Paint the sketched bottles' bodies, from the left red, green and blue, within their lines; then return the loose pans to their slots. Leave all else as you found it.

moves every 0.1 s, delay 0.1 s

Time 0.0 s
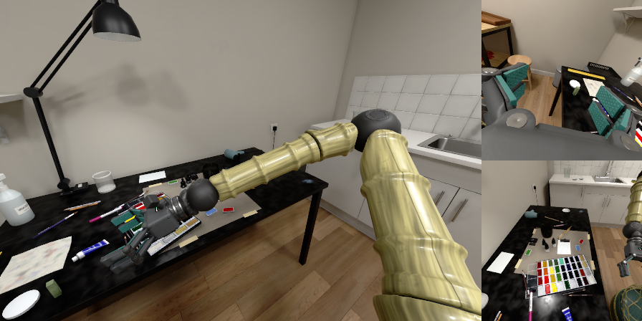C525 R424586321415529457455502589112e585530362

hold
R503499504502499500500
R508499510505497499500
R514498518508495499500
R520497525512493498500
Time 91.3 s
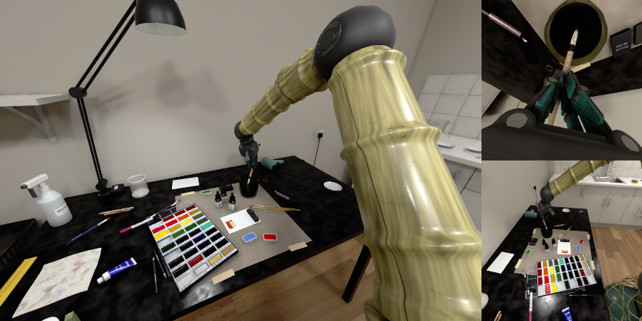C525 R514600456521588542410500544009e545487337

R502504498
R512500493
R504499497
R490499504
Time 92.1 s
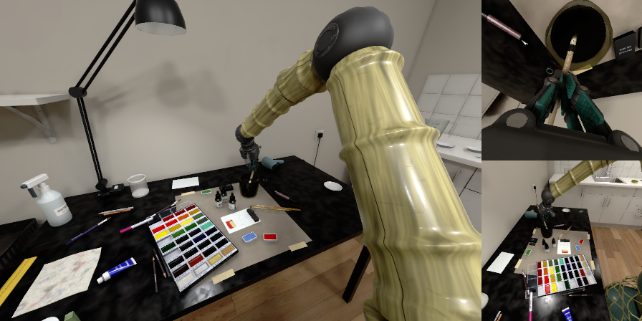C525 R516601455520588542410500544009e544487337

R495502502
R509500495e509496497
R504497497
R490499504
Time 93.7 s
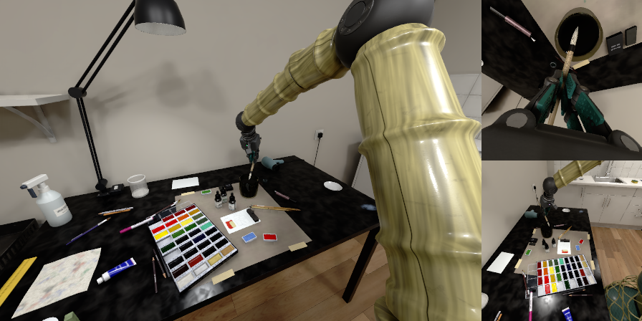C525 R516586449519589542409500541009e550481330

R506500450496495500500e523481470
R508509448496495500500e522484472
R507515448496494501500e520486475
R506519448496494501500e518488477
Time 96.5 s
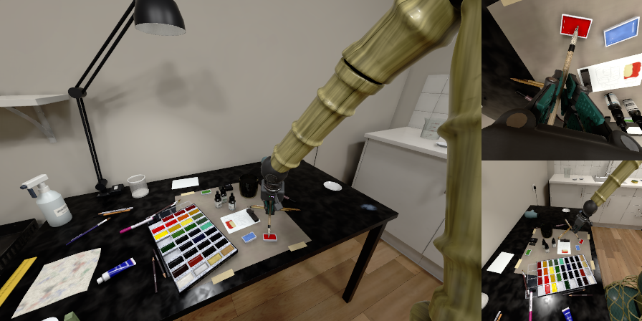C525 R528616390506594534401500517009e564467307

R505500499e503500500
R489500500e492500502
R494499500e496500500
R510499499e508501498
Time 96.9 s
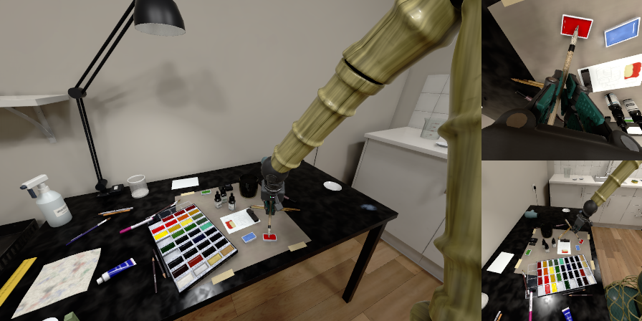C525 R528616390506594534401500517009e565467307

R505500500e504501500
R490500501e492500502
R494499500
R511498499
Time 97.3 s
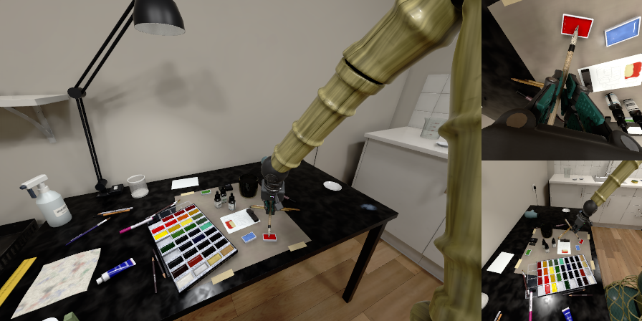C525 R529616390506594534401500517009e565467307

R516495499
R506491500
R495485501499502499500
R489482503499504499500
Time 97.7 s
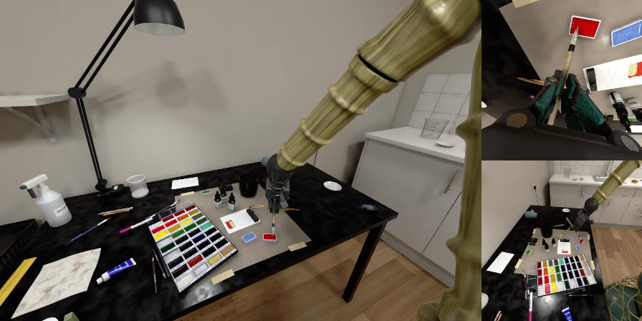C525 R532614390506594534401500517009e569467305

R478481509499509500500e489498500
R466482514500514500500e472499505
R457486516500517500500
R454492517500519500500
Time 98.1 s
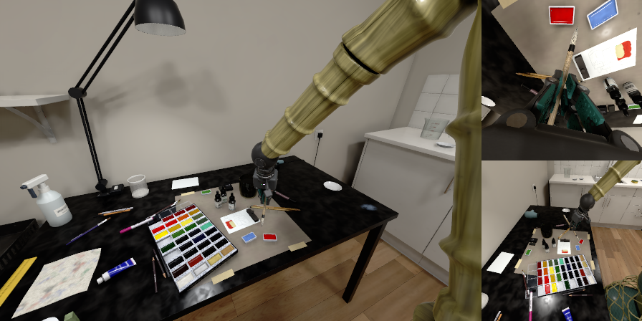C525 R522606394512594531405501532009e564466305

R455498518500519500500
R455504517501518500500e447510517
R460510515501516501500e452512517
R468514512501514500500e457513515
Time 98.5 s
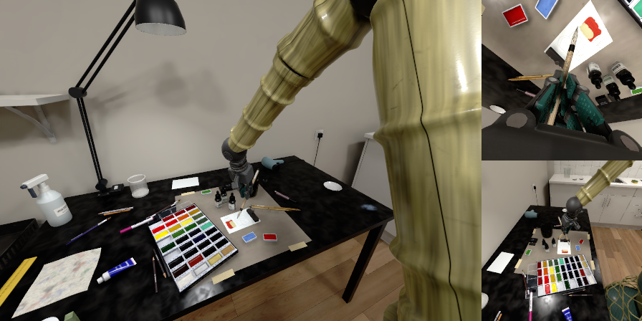C525 R503605401520594527418501557009e541469311

R479515508501509500500e469512511
R489513504501504500500e481508507
R496509502
R499506500
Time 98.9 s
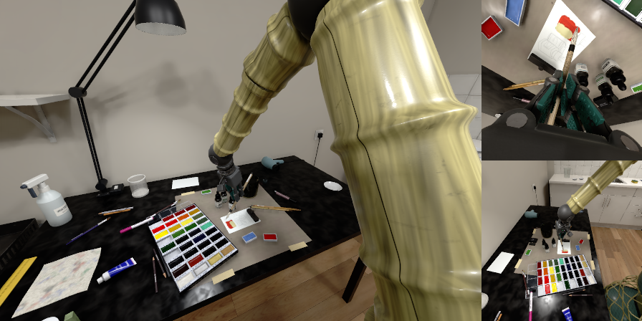C525 R495611405523594525425501566009e527474316

hold
hold
R500499500500501500500
hold
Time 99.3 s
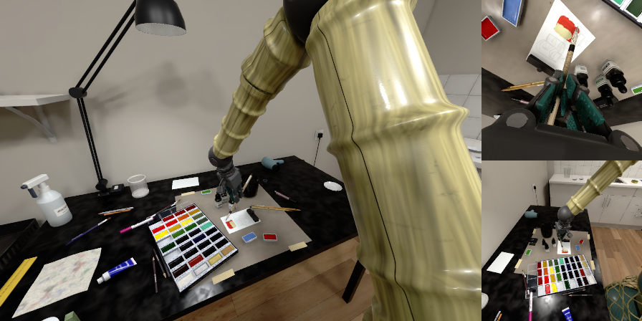C525 R494612405523594525425501566009e526474317

R501500500500500500500
R507502497
R514505494
R517508494
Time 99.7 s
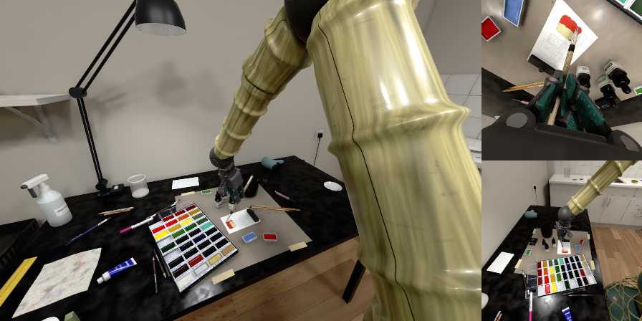C525 R496613404523594525425501567009e526474316

R515509495500501501500
R509508497
R505506499
R505503498
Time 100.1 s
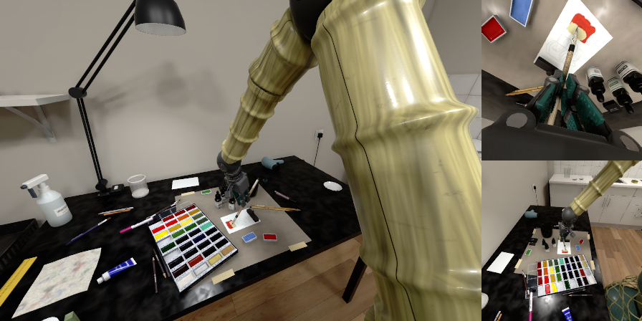C525 R501617402522594525426500567009e527474316

R507501495
R507500496e504498498
R503500500e503500501
R494500508e499504506
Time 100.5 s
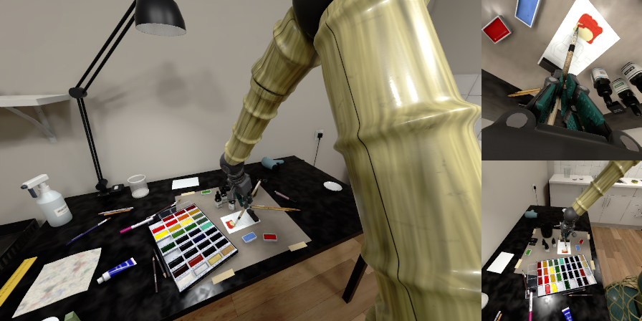C525 R504617401522594525426500567009e528473316

R488500512e495506509
R488500512e495506508
R494499508e498504505
R507500496e503498497
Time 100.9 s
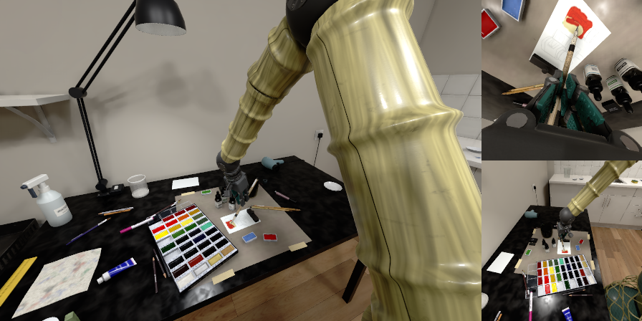C525 R501618405523594525426500567009e527475319

R517500486501500500500e507492490
R515499488e507494492
R505498498e503499498
R490500511
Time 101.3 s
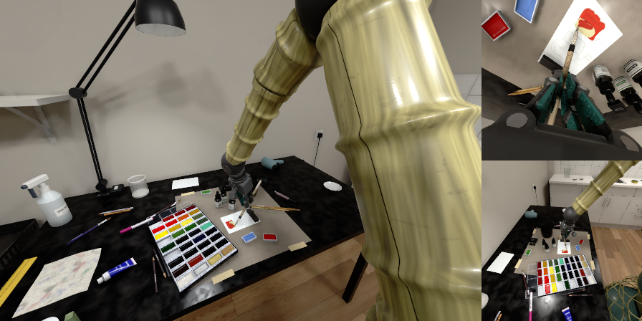C524 R505617402522594526426499567009e529474317

R480501519
R484500515
R496500506
R510499493
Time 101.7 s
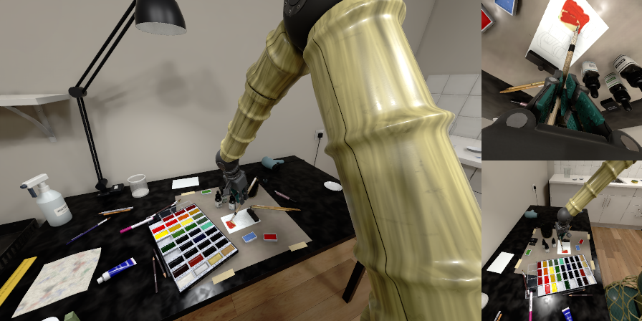C525 R500617408523594525426500567009e527476320

R516499487
R510499493
R499500503
R491500510e500505509
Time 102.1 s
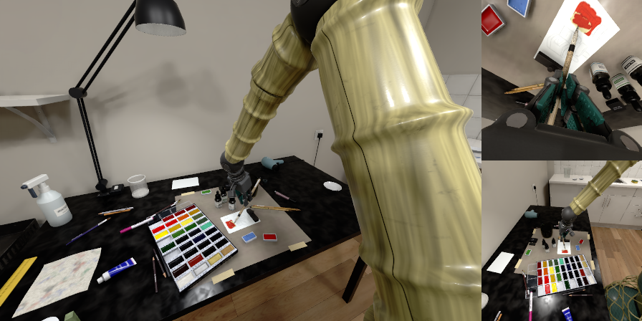C524 R504617405522594526426499567009e528475318

R489500511
R494500507
R500500503
R504499498
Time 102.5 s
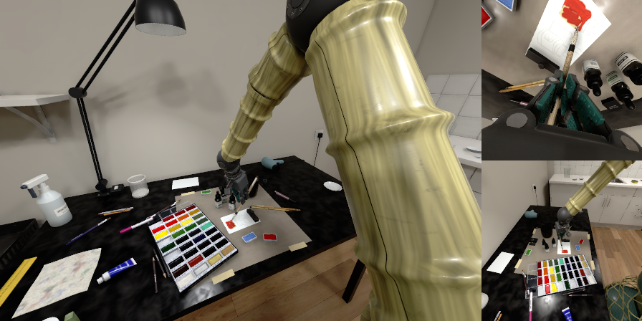C525 R501618409523594525426500567009e528477321

R505498496
R502496495
R497493494
R492490495
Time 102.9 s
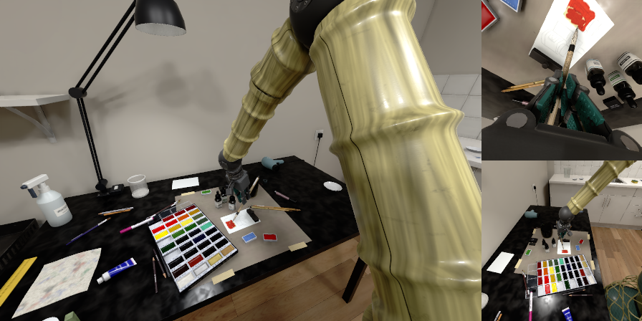C525 R502617407523594526426499567009e528476320

R488489496
R485493497
R485498497
R489500497
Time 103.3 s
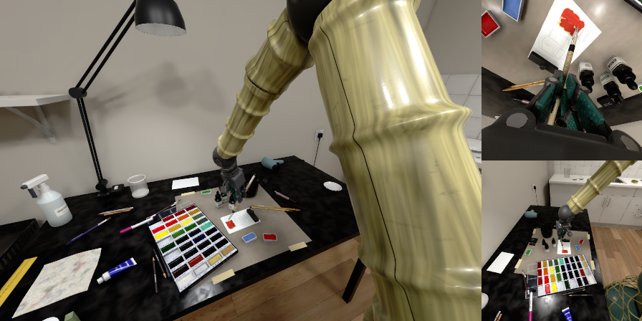C525 R498613406523594526426500567009e527474317

R493501498
R497500499
hold
hold
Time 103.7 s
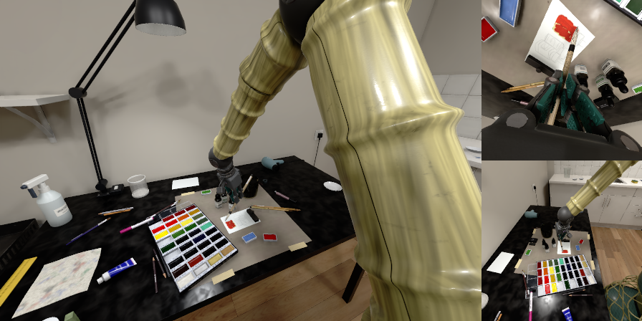C525 R494613405523594526426500567009e524475317

R504501497e506499500
R509502494
R515503491
R518504489
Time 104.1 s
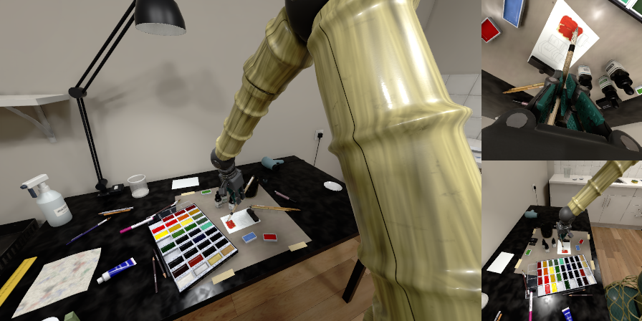C525 R497614403523594526426500567009e526474316

R516505490
R511505493
R506505498
R503505501
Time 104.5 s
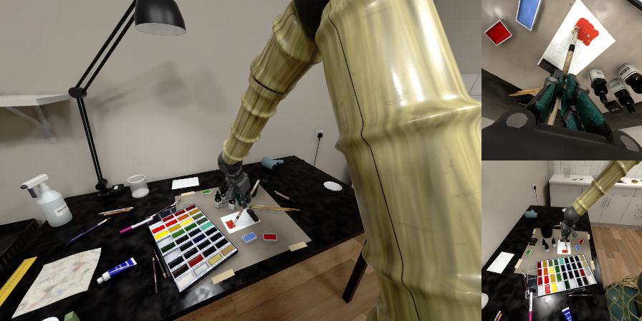C525 R503616400523594526426499567009e528472314

R499503504
R496501506
R495500507
R496501507
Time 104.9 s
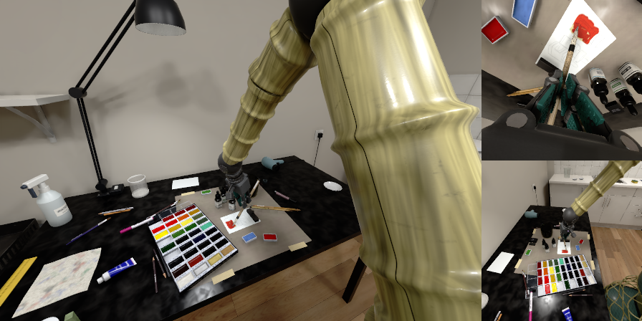C525 R502617402523594525426500567009e527474316

R496500508
R494499509
R494499507e502504507
R496500505e503503506
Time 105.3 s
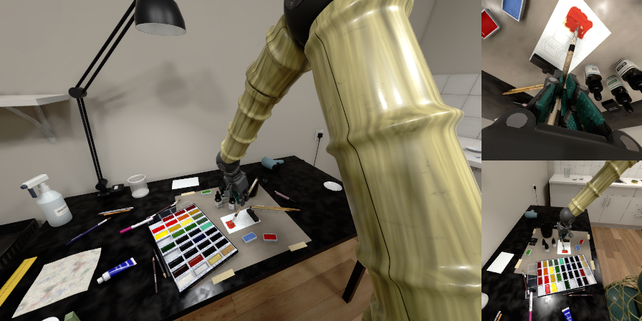C525 R500617405523594525426500567009e526475318

R498500504e501502504
R499500504e500502502
R500500504e500502502
R501500505
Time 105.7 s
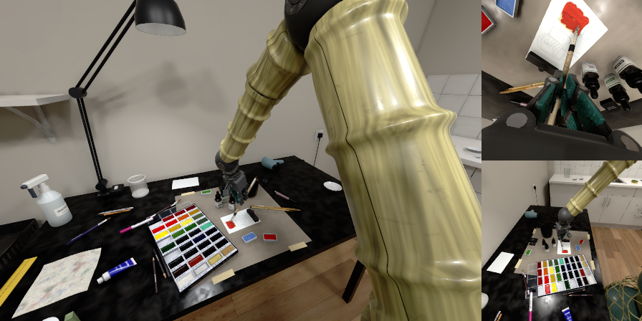C525 R500617407523594525426500567009e527476320

R502499504
R502500502
R504499502
R505499502
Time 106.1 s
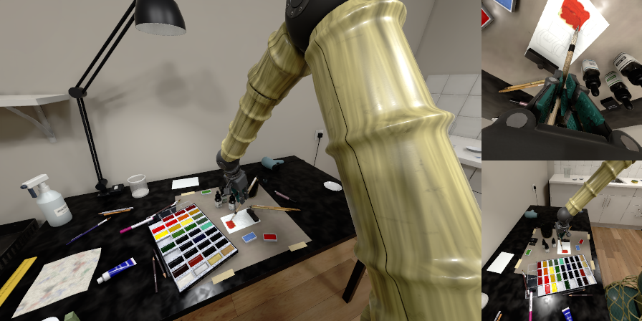C525 R500618409523594525426500567009e527477321

R504499500
R502499498
R499496496
R498493495
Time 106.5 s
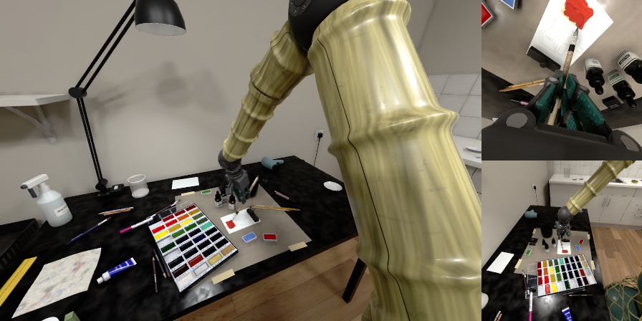C525 R502617409523594526426500567009e528476321

R499492494
R501493492
R503497488
R504501484
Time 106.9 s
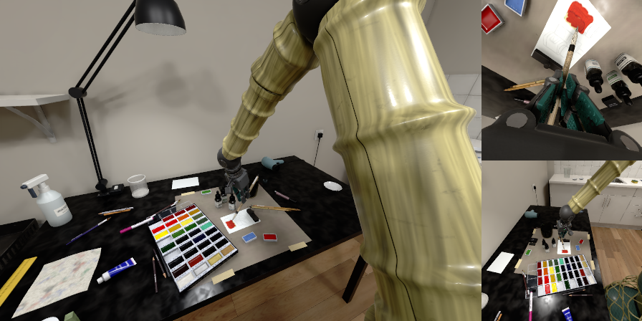C525 R502614406523594526426500567009e529474318

R503504484
R502506488
R502506495e502501502
R503505500e504502505
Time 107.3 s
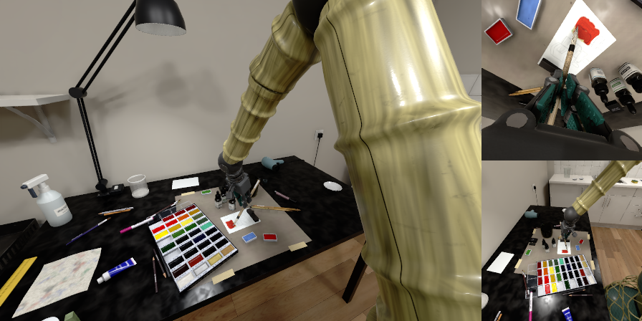C525 R503616400523594526426500567009e527472314

R506503504e505502505
R508502506e505502505
R505500507e503502505
R500500507
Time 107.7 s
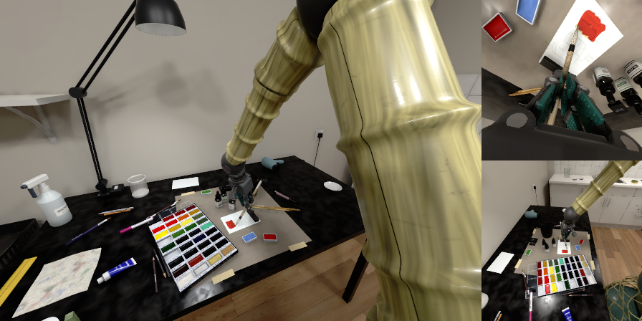C525 R506618402523594525426500567009e530473316

R495500507
R494500508
R494499509
R494499509
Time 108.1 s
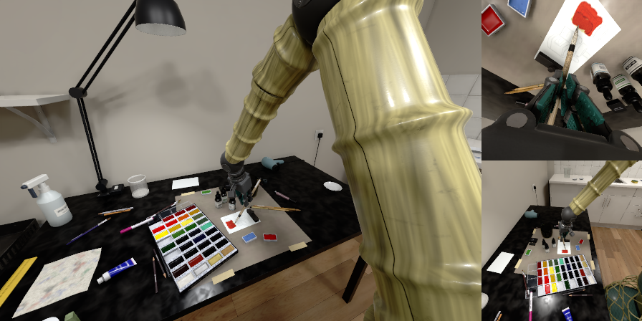C525 R504618405523594525426500567009e529475318

R494500509
R494500509
R495499505
R497498500
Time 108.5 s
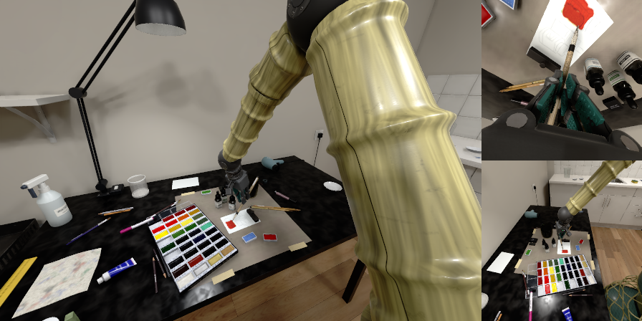C525 R502618409523594525426500567009e528477321

R498495496
R498494495
R499496497
hold
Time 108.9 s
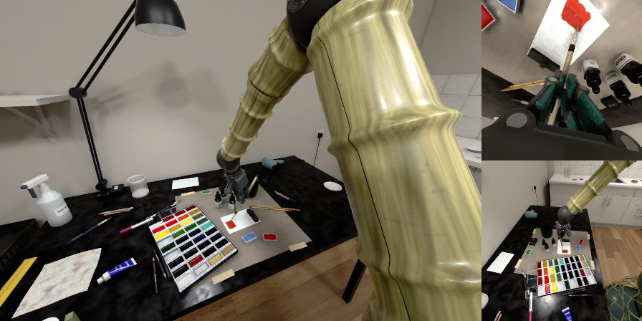C525 R501616408523594526426500567009e527476319

R500500500
hold
R500498500
R501492504500499500500
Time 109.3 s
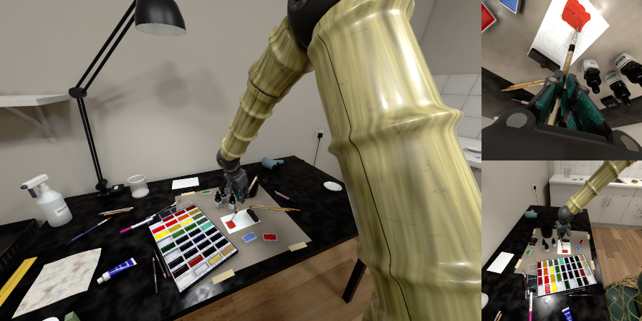C525 R501616408523594526426500567009e528476319

R502483510500497500500e515498500
R505473519501495500500e522497500
R507466528502493499500e525497500
R508462534503491499500e526498502
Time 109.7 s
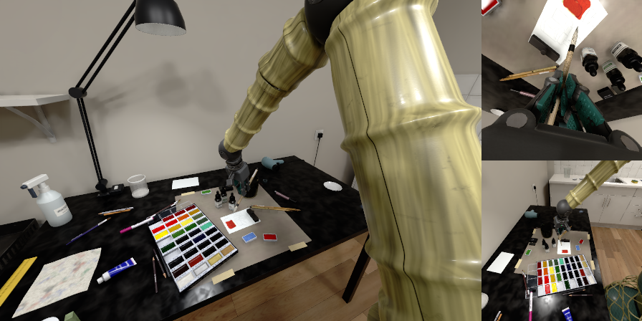C525 R502607414521594527422499563009e533474319

R508462537503491499500e525500504
R510464539503490498500e523503507
R510467541503490498500e521506509
R511471544504489498500e520508513
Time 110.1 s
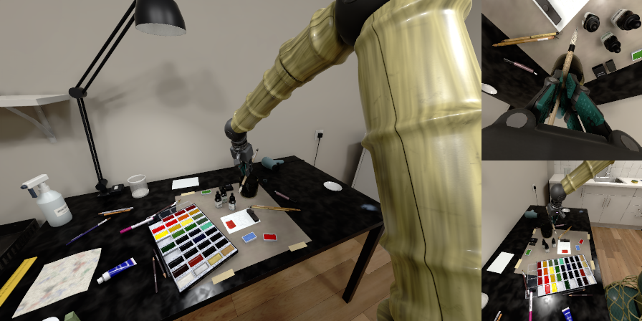C525 R506591430519592534414499551009e544475321

R511477545504489498500e517511516
R510489542504489498500e512514518
R509504537504490497500e507516520
R506521529504493498500e501516520
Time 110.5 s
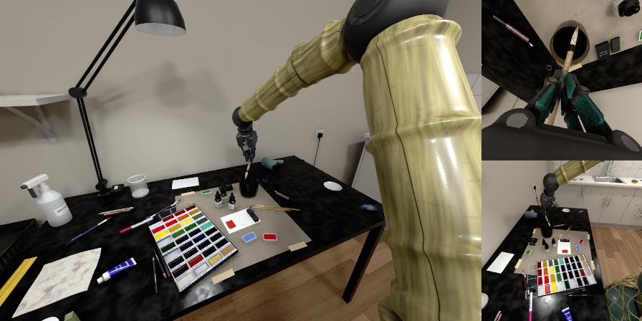C525 R511584448516590540407500537009e552480328

R504534520503495499500
R502537511
R499532504
R494520501
